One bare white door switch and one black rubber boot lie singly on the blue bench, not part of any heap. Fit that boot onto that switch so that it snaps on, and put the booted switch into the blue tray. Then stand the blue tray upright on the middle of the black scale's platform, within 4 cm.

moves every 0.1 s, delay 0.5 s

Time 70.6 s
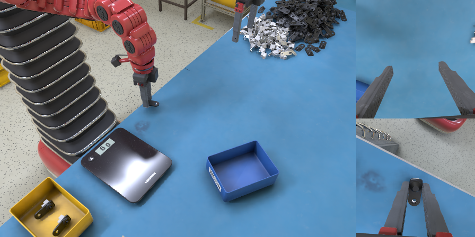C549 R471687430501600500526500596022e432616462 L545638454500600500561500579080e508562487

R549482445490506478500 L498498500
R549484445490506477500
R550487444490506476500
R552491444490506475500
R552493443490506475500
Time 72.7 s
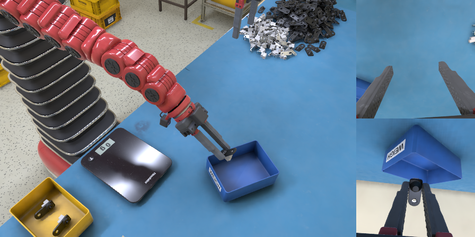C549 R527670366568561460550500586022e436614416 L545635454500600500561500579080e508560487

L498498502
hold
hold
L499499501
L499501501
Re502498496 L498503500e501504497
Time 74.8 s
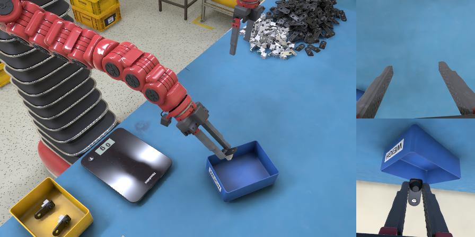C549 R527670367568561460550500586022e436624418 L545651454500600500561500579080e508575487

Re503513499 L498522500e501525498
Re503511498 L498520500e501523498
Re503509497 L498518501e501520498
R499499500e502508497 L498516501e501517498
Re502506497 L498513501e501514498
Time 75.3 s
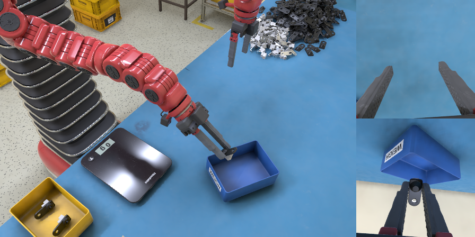C549 R527671367568562460550500586022e437631420 L545663454500600500561500579080e508586487

L499510501e501512498
R499499501e501503497 L499507501e501509497
Re501501497
L498501500
hold
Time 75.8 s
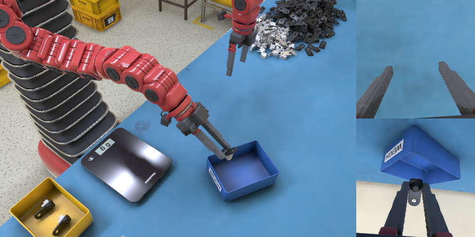C549 R527670367568561460550500586022e438636420 L545672454500600500561500579080e508596487

L498500501
L499499501
hold
hold
R504499500505503499500
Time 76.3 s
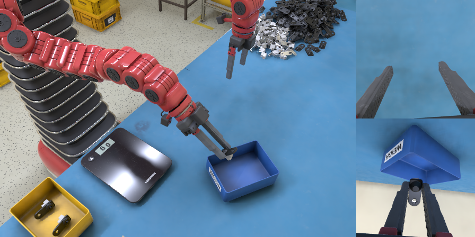C549 R527670367568562460550500586022e438638420 L545674454500600500561500579080e508599487

R510500499509507498500
R515500497513510497500
R516501496515512497500
R517499496516513497500
R515500497516513497500
R511504497513511498500
R507507497509508498500
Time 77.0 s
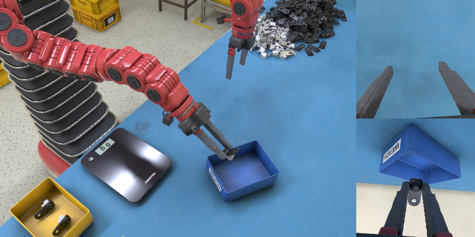C549 R529670367568563461553496585022e440636418 L545674454500600500561500579080e508599487

R502517499
R500522500
R498528501501500500500
R499528501
R498524499
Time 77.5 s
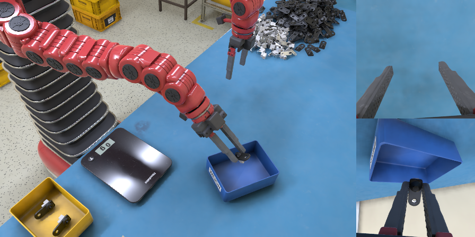C549 R536672365563568463567476571022e447626411 L545675454500600500561500579080e508599487

R498518500
R497510500
R498505502
hold
R498499501
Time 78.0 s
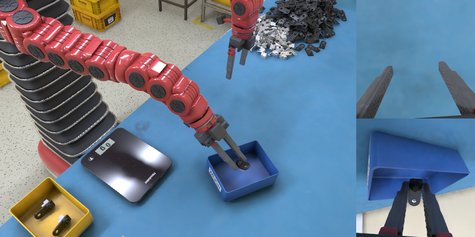C549 R537682364562569464569473567022e449627409 L545675454500600500561500579080e508599488

hold
hold
hold
R498499501500500500515
R498497501500500500513
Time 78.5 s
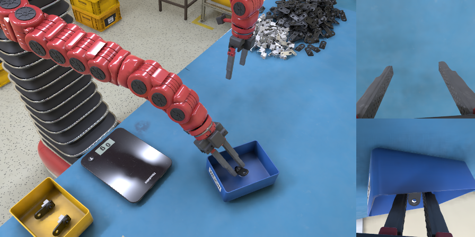C549 R538687364563569464569472567022e450627409 L545675454500600500561500579080e508599487

R497487502e499492498
R497475502
R497463501
R496461500499501501500
R493468497498504502500
R490479495496507504500
R484493492493511506500
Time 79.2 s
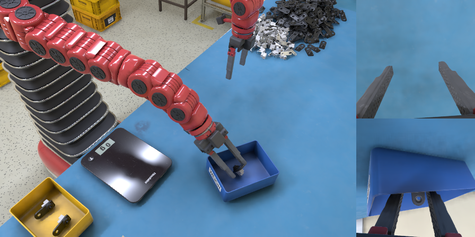C549 R538687364562569464569472567035e450627409 L545675454500600500561500579080e508599487

R480501492491514507500
R478503490489516507500
R477502489489517507500
R478501490488517506500
R477501490488517506500
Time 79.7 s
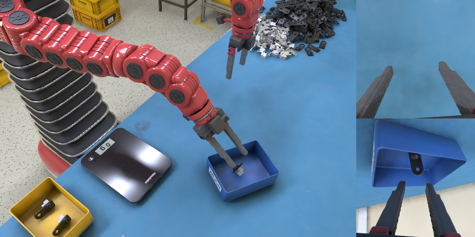C549 R536673363560570460572475565035e448624410 L545675454500600500561500579080e508599487

R481500492489514505500
R485498493491510503500
R490498495494506502500
hold
hold
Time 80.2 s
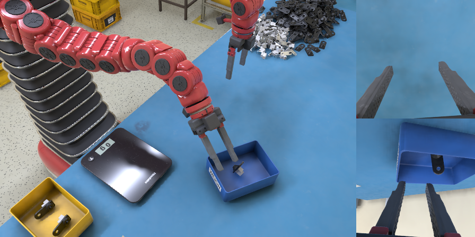C549 R527673359542568440586490550035e453630421 L545675454500600500561500579080e508599487

hold
hold
hold
hold
hold
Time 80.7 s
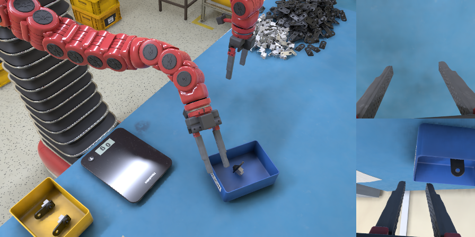C549 R522674356530562427593499538035e455634427 L545675454500600500561500579080e508599487

R498498499
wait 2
R498499500
hold
R498501500
R498508501
R497517502
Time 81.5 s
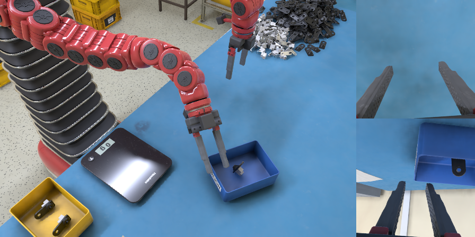C549 R522674356529562427593500537035e456634427 L545675454500600500561500579080e508599487

R497523502
R497524502
R498518502
R498511500500501500500
R498505500
hold
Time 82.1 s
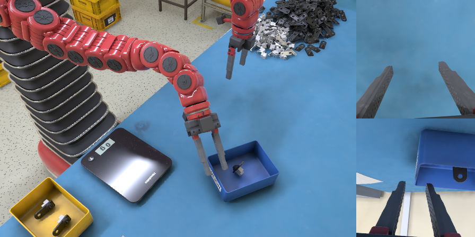C549 R521676356529562427593500537035e455635427 L545675454500600500561500579080e508599487

hold
R499498500500500499465
hold
hold
hold
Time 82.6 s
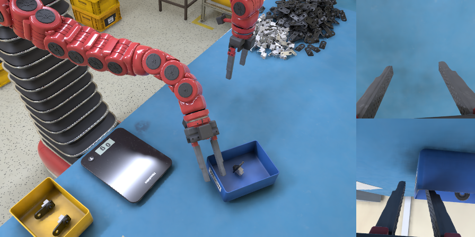C549 R521684356528562427593500536035e455638428 L545675454500600500561500579080e508599487

hold
hold
hold
hold
hold
hold
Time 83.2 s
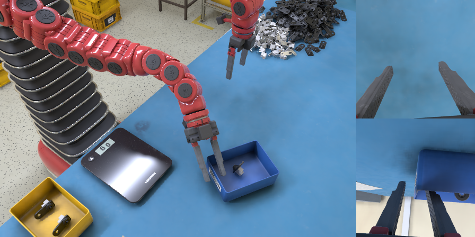C549 R521684356529562427593500536035e455638428 L545675454500600500561500579080e508599487

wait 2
R498490501
R497481502499499500500
R492473502499498500500
R483473501499496500500
R469482500499493500500e473519506
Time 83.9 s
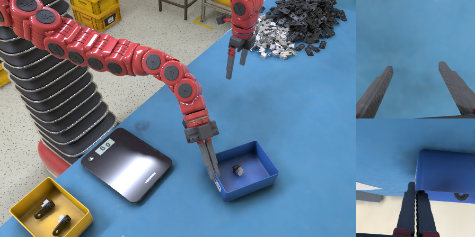C549 R521684356529562427593500536002e455638428 L545675454500600500561500579080e508599487

R455490498500491500500
R444497496500490500500
R439498495500488500500e461522519 Le501501498
R436498494499488500500e462515518
R434499493499487501500e464512513
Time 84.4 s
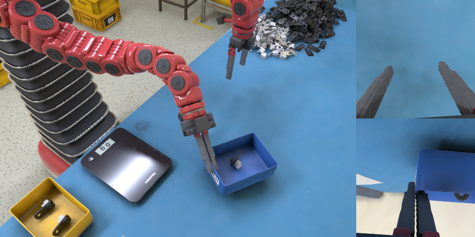C549 R518676357532562428592500540002e452640429 L545675454500600500561500579080e508599487

R433498494499487501500e467510506
R432498495499487501500
R431497496499487501500
R431496495499487500500e467505485
R435497496500487500500e468502481
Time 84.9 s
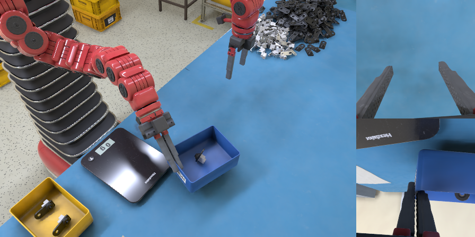C549 R494675357545562436582499557002e435650437 L545675454500600500561500579080e508600487

R442499496500489500500
R458505497500492501500
R476510498500495501500
R490511499
R496510500
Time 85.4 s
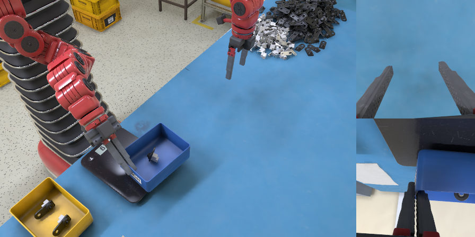C549 R464675355557561446569500573002e420654438 L545675454500600500561500579080e508599487

R498507501
R498504500500500499500
hold
R499500501
hold
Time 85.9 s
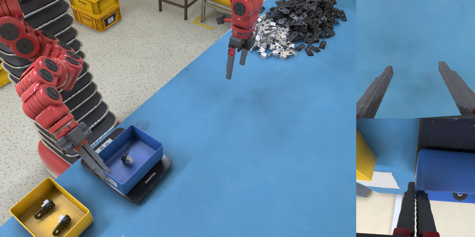C549 R450678354562562451561501579002e411656432 L545675454500600500561500579080e508599487

hold
hold
R500500500500500500533
hold
hold
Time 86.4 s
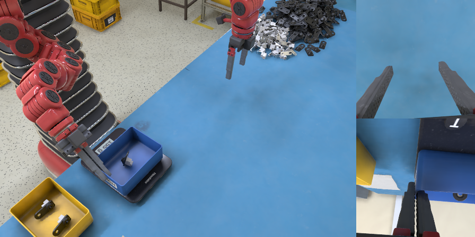C549 R450680354562561452561500579002e410658433 L545675454500600500561500579080e508599487

hold
hold
hold
R499496501
R499488500
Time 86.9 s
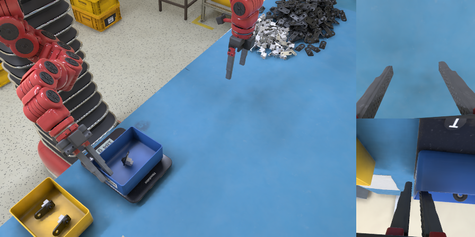C549 R450680354562562452561500579019e410658433 L545675454500600500561500579080e508599487

R498479499500500500540
R496470501500500500540
R493467504500500500540
R492472505500500500529
R493481505
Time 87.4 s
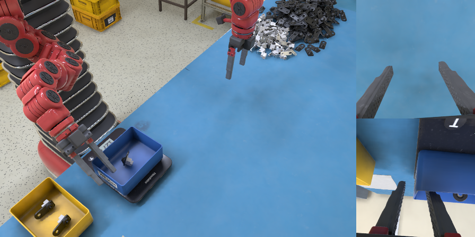C549 R450680355562562452561500579035e410658433 L545675454500600500561500579080e508599487

R493484500499500498500e491503490
R493482498498501497500e471518479
R492487503499500499500e451527468
R494488505499499500500e438523461
R494490507e433512459
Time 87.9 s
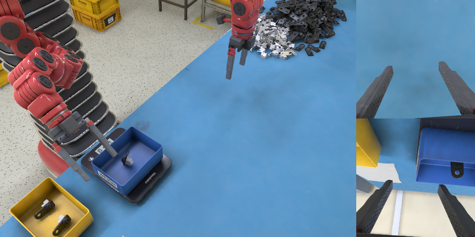C549 R448668356562562451561501579080e411653430 L545675454500600500561500579080e508599487

R494493508501498500500e433499460
R494496508e441491466
R494497507e450485473
R495496506502499500500e457480477
R497493504499499500500e456471479
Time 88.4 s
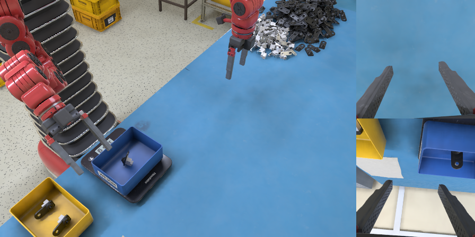C549 R446662356562560449562502578080e398659421 L545675454500600500561500579080e508599487

R497492504e453461481
R495494504500499499500e453451484
R494497504503500499500e465459491
R495499502e480475496
hold
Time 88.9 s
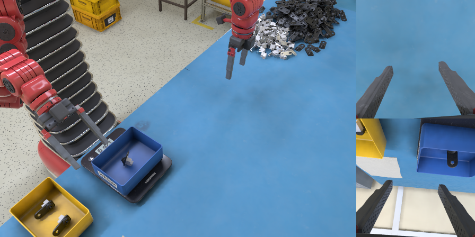C549 R444660359562561451561501579080e373656408 L545675454500600500561500579080e508599487

hold
hold
hold
hold
hold
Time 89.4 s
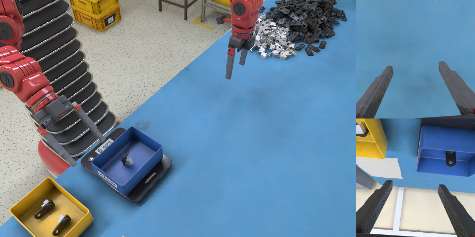C549 R442659360562562451561501579080e356639402 L545674454500600500561500579080e508599487

R500498502e497491500
Re497490500
hold
hold
hold
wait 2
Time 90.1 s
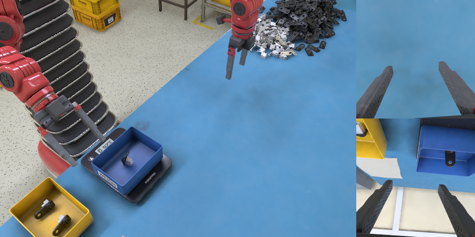C549 R442659360562562452561500579080e356638402 L545675454500600500561500579080e508599487

hold
hold
hold
hold
hold
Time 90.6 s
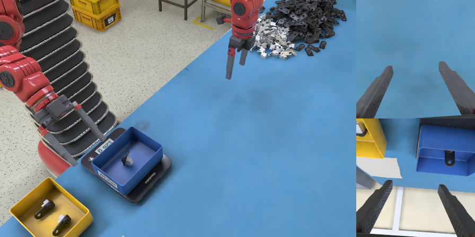C549 R442659360562562452561500579080e355636402 L545675454500600500561500579080e508599487

hold
hold
hold
hold
hold
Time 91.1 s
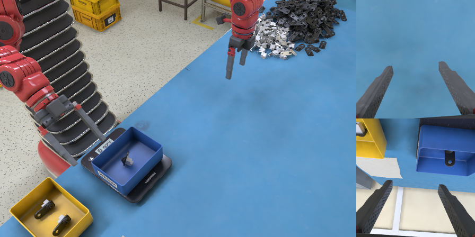C549 R442659360562562452561500579080e355636402 L545675454500600500561500579080e508599487

done
